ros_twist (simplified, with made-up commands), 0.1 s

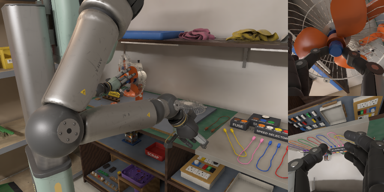R 350 -280 947, 64 0 -77, 0 100 0, 29, tips 0 -24 145, 23 23 147, 0 22 147, -23 23 147. L 463 431 1019, 96 28 2, -15 59 -79, 19, tips 0 19 144, 23 -83 144, 0 -18 146, -23 -81 144. Base. Camera -213 -765 1369, 53 79 -31, 82 -57 -2

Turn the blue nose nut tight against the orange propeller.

right_twist: {linear: {x: 0.000, y: 0.000, z: 0.000}, angular: {x: 0.00, y: 0.00, z: 0.00}}
right_gripper: {position: 0.030}
right_thumb: {thumb_x: 0.000, thumb_y: 0.000, thumb_z: 0.000}
right_index: {index_x: 0.000, index_y: 0.000, index_z: 0.000}
right_middle: {middle_x: 0.000, middle_y: 0.000, middle_z: 0.000}
right_ring: {ring_x: 0.000, ring_y: 0.000, ring_z: 0.000}
left_twist: {linear: {x: -0.005, y: 0.003, z: 0.003}, angular: {x: 1.99, y: 0.59, z: 0.07}}
left_gripper: {position: 0.004}
left_thumb: {thumb_x: 0.000, thumb_y: 0.000, thumb_z: 0.000}
left_index: {index_x: 0.000, index_y: -0.015, index_z: -0.014}
left_middle: {middle_x: 0.000, middle_y: 0.010, middle_z: -0.010}
left_ring: {ring_x: 0.000, ring_y: 0.015, ring_z: 0.006}
cmd_vel: {linear: {x: 0.000, y: 0.000}, angular: {z: 0.00}}
